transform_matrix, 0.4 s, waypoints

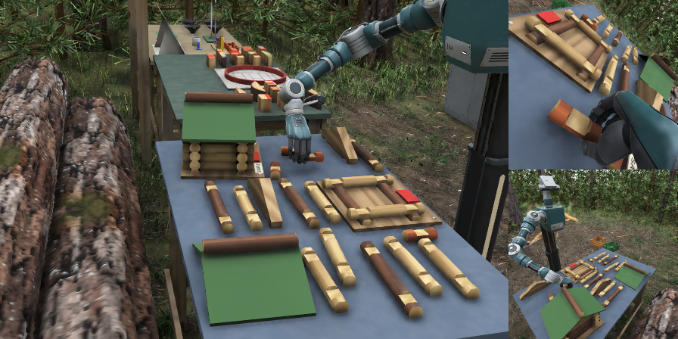R 482 -195 50, 0 0 -100, -1 100 0, 28, tips 15 26 124, 21 68 126, 4 69 125, -13 61 122, -27 63 109. Base. Camera 1069 1497 789, -22 -89 -41, -97 23 4
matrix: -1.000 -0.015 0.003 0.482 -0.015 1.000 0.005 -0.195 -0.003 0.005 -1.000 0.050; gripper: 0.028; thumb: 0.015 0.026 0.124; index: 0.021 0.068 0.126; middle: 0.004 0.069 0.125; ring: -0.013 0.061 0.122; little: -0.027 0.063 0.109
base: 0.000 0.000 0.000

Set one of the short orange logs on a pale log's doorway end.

matrix: -0.875 -0.484 0.000 0.413 -0.484 0.875 0.000 -0.133 0.000 0.000 -1.000 0.087; gripper: 0.013; thumb: 0.017 0.046 0.118; index: 0.021 0.054 0.122; middle: 0.004 0.060 0.123
